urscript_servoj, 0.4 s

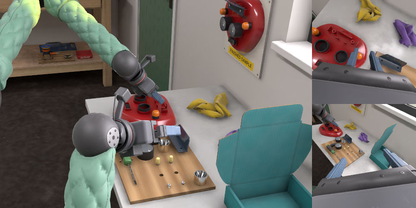R joints 58 23 -26 128 -113 84 -12, 652 8 1092, 44 79 -43, 87 -26 42, 110. L joints 3 113 -7 133 61 -67 -87, 604 555 905, 51 39 -77, 61 -79 0, 34. Torso joints 461. Camera 741 -808 1608, -9 88 -47, 99 12 4
servoj([1.0102, 0.4049, -0.4620, 2.2406, -1.9665, 1.4676, -0.2097]) # right
rq_move(0) # right
servoj([0.0441, 1.9760, -0.1283, 2.3243, 1.0695, -1.1617, -1.5266]) # left
rq_move(176) # left
set_torso([0.461])

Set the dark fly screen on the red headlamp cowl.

servoj([1.0108, 0.4049, -0.4617, 2.2419, -1.9663, 1.4681, -0.2087]) # right
servoj([-0.2248, 2.0613, 0.1436, 2.2280, 1.2971, -1.2829, -1.3352]) # left
rq_move(194) # left
